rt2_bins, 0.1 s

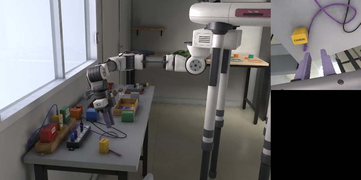R 475 469 937, -25 -5 -97, 17 -99 1, 23. Base. Camera -95 1400 1400, 42 -86 -27, -90 -44 1

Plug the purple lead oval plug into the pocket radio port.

0 121 132 125 128 135 116 202 128 128 128
